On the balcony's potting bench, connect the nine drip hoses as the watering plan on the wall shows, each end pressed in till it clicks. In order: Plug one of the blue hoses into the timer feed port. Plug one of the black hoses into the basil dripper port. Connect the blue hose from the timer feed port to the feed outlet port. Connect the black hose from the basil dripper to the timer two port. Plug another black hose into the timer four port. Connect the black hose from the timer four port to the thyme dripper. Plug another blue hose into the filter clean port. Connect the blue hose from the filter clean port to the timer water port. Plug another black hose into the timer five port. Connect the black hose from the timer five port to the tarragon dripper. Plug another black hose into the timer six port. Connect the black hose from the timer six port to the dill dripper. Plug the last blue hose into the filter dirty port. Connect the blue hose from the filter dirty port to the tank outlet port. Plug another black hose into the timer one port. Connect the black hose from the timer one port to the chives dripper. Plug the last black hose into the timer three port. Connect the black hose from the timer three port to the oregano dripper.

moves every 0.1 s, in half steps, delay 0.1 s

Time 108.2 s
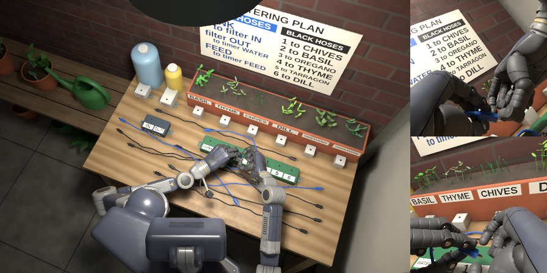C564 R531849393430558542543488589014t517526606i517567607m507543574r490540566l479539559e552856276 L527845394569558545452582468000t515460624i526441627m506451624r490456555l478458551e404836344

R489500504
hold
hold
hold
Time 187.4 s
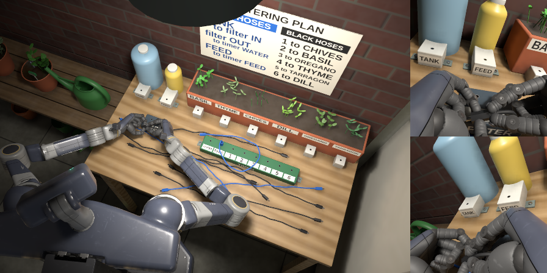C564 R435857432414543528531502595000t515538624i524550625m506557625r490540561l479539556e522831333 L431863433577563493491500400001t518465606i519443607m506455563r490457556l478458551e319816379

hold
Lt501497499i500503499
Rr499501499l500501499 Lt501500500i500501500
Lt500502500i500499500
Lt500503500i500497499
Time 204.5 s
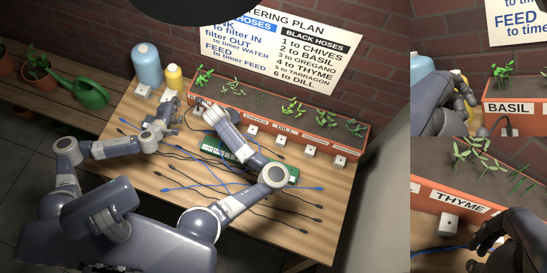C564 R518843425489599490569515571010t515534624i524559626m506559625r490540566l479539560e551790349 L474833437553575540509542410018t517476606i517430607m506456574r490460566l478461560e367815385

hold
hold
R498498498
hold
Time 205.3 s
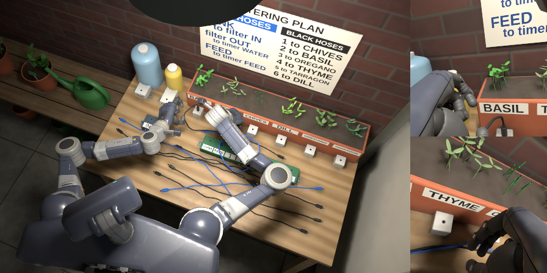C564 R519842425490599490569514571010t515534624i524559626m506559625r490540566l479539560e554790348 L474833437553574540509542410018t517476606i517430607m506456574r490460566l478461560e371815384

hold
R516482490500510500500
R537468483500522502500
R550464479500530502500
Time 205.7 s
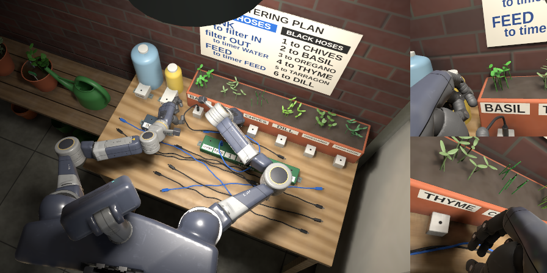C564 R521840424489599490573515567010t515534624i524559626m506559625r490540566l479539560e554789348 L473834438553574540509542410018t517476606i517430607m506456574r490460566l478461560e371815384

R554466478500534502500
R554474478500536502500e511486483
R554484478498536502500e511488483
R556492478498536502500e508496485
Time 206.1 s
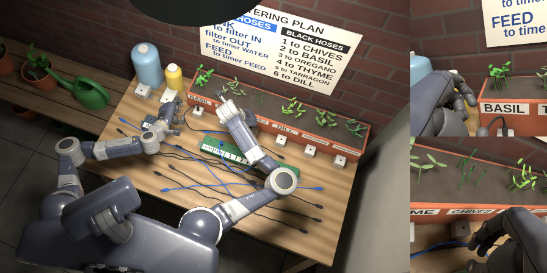C564 R533834420485599494587516546010t515534624i524559626m506559625r490540566l479539560e557786343 L474833437553574540509542410018t517476606i517430607m506456574r490460566l478461560e371815384

R556496476500536502500e508500485
R554498476500536502500e508498485
R554502476498536502500
R554510478498534502500
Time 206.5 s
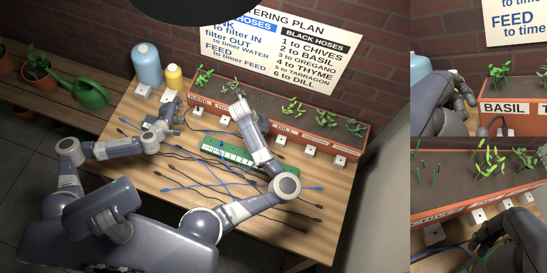C564 R546833415482598497596518520010t515534624i524559626m506559625r490540566l479539560e560786339 L474834437553574540509542410018t517476606i517430607m506456574r490460566l478461560e371815384

R554524478500534502500
R550550479500532502500
R543574480500528502500e501536492
R533584485500522500500e499536492
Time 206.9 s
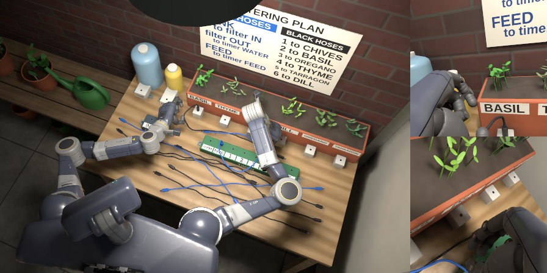C564 R559844411479598502598521493010t515534624i524559626m506559625r490540566l479539560e561792335 L474833437553574540509542410018t517476606i517430607m506456574r490460566l478461560e371815384

R522582489500516500500
R511570494
R503554496500502500500
R498528498500502498500
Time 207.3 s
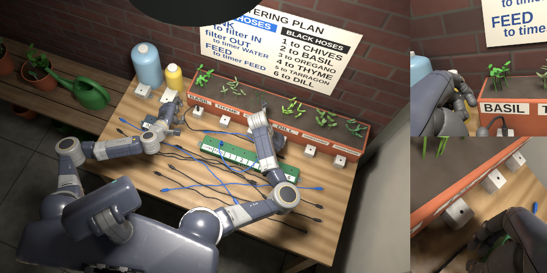C564 R562859410479598503597521485010t515534624i524559626m506559625r490540566l479539560e561799334 L474834437553574540509542410018t517476606i517430607m506456574r490460566l478461560e371815384

R496506497
R496498497
hold
R500500498
R509512491500498500500
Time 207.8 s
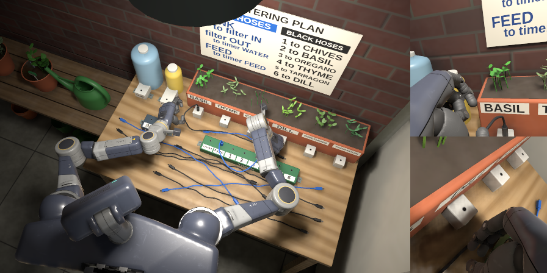C564 R562862409480598503597521485010t515534624i524559626m506559625r490540566l479539560e560801334 L474834437553574540509542410018t517476606i517430607m506456574r490460566l478461560e371815384

R521526485500496500500
R519532485 L498498498
R512528490e501504496
R507520493500500500500e500500500
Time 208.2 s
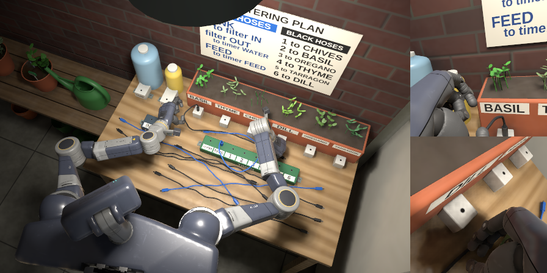C564 R566867407479598503597521486010t515534624i524559626m506559625r490540566l479539560e561803331 L474834437553574540509542410018t517476606i517430607m506456574r490460566l478461560e371815384

R509512493e498506500
R520506489
R535502483m500502501
R541502480i500501500
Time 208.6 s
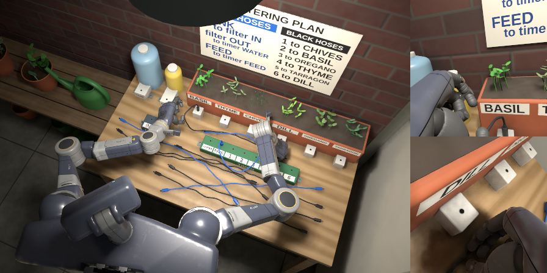C564 R569870406479598503597521486009t515534624i524559625m506557624r490540566l479539560e561804330 L474833438553574540509542410018t517476606i517430607m506456574r490460566l478461560e371815384

R544500478
R544500478i500502500m501504502
R544500478m501505502
R541500480i500502500e506492487
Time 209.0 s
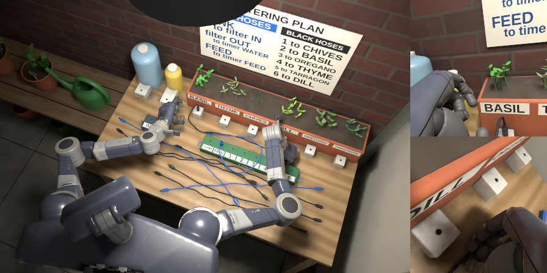C564 R578870402479598503597521486008t515534624i524558625m506557625r490540566l479539560e562804326 L474834437553574540509542410018t517476606i517430607m506456574r490460566l478461560e371815384

R541502480m500505501
R544502478m500505501
R542500478i500501501m500506502
R542500478
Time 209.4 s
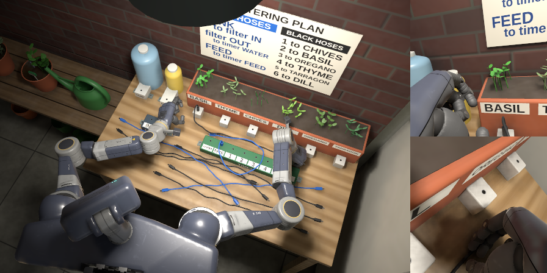C564 R588870399480598503597521486010t515534624i524560625m506558624r490540566l479539560e564803322 L474833437553574540509542410018t517476606i517430607m506456574r490460566l478461560e371815384

R542500478
R537498481m500505502
R529490484
R516472490e505482495
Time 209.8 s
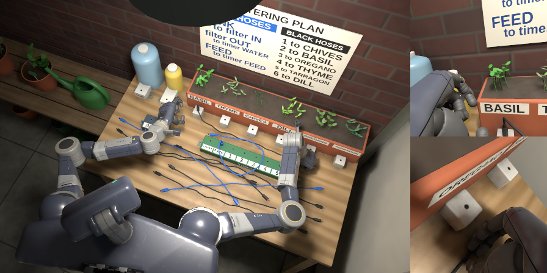C564 R597870395479598503597521486011t515534624i524561626m506560626r490540566l479539560e564803320 L474833437553574540509542410018t517476606i517430607m506456574r490460566l478461560e371815384

R503450496i500499499e507472497
R496426499m500498499e508462501
R496410499i500499500m500496499e508456503
R498418498
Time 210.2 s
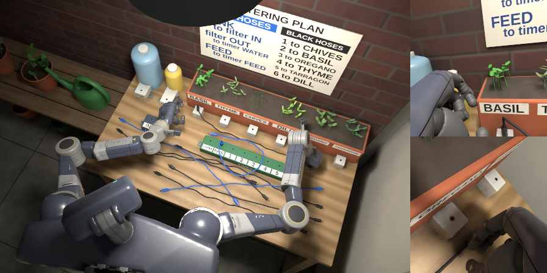C564 R599860394479598503597521486012t515534624i524560625m506563627r490540566l479539560e566797318 L474834437553574540509542410018t517476606i517430607m506456574r490460566l478461560e371815384

R498438498m500498499
R498466498
hold
hold
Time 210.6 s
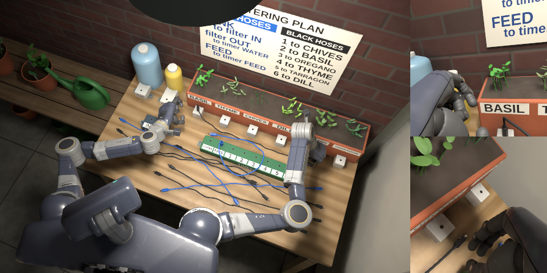C564 R599847394479598503597521486010t515534624i524559626m506560625r490540566l479539560e567791318 L474833437553574540509542410018t517476606i517430607m506456574r490460566l478461560e371815384

hold
R488490502500488500500
R476480509500476500500
R470472512500468500500
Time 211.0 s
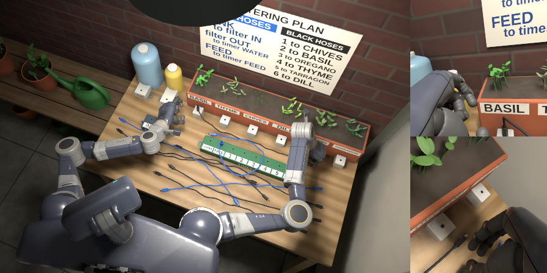C564 R598846394479598502597521490010t515534624i524559626m506560625r490540566l479539560e567791317 L474834438553574540509542410018t517476606i517430607m506456574r490460566l478461560e371815384

R468470513500464500500e501486492
R468468513500464500500e501484492
R466470513500464500500e501488492
R466472513500462500500e501492494
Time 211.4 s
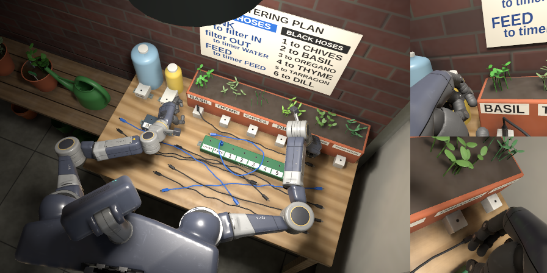C564 R592840397479598496597521515010t515534624i524559626m506560625r490540566l479539560e567788315 L474833437553574540509542410018t517476606i517430607m506456574r490460566l478461560e371815384

R465472515500462500500e501488496
R466476513500464500500
R466482513500464500500
R466486513502464500500
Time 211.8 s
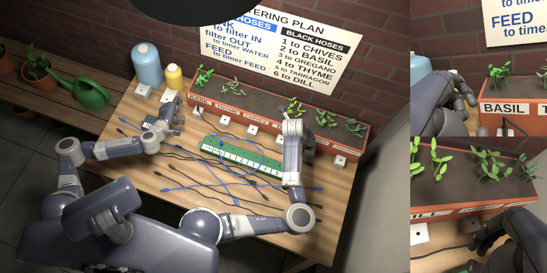C564 R584835400482598490588521542010t515534624i524559626m506560625r490540566l479539560e568786314 L474834437553574540509542410018t517476606i517430607m506456574r490460566l478461560e371815384

R466492513502464500500
R466494513500464500500
R466496513500462500500
R466498513500462500500e499502504
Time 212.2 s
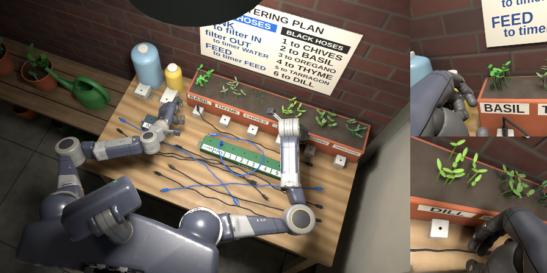C564 R577833403485598486573521565010t515534624i524559626m506560625r490540566l479539560e568787314 L474833437553574540509542410018t517476606i517430607m506456574r490460566l478461560e371815384

R466498513500464500500e499502506
R464498513500464500500e498506510
R464498513500464502500e498508514
R466498513500464502500e498506516
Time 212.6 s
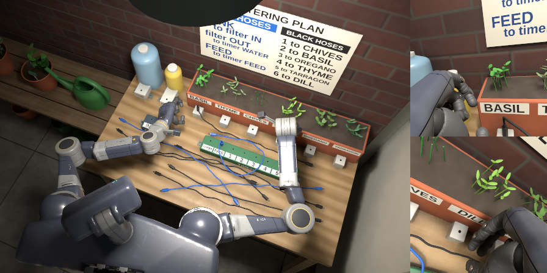C564 R569833407490598482548521585010t515534624i524559626m506560625r490540566l479539560e567788316 L474833437553574540509542410018t517476606i517430607m506456574r490460566l478461560e371815384

R466498513502464500500e498506516
R466498513502464500500
R464498513500462500500
R464498513500462500500
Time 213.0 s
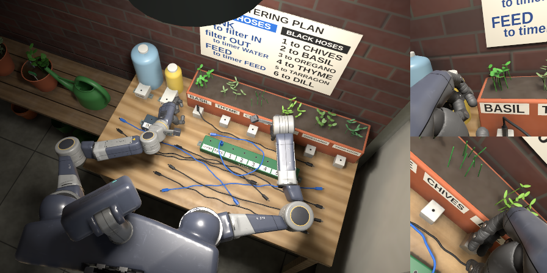C564 R563833409494598480526521594010t515534624i524559626m506560625r490540566l479539560e567789317 L474833437553574540509542410018t517476606i517430607m506456574r490460566l478461560e371815384

R466498513500464500500
R466498511500464500500
R464498511500464500500e495504521
R466498511500464500500e494500523
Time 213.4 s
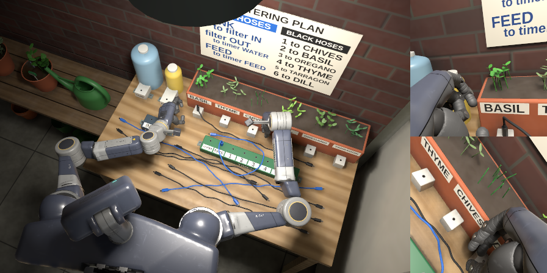C564 R555833413501598479494521598010t515534624i524559626m506560625r490540566l479539560e566791323 L474834437553574540509542410018t517476606i517430607m506456574r490460566l478461560e371815384

R466498513500464500500e492504525
R466498513500464500500e492504527
R464498511500462500500e492502529
R464498511500462500500
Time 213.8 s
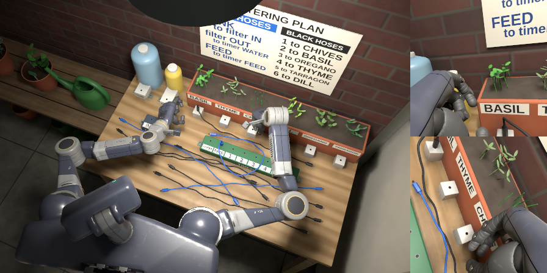C564 R549833415506598480471521593010t515534624i524559626m506560625r490540566l479539560e565791327 L474833437553574540509542410018t517476606i517430607m506456574r490460566l478461560e371815384

R466498513502464500500
R466500511500464500500
R466498511500464500500
R464500511500464500500
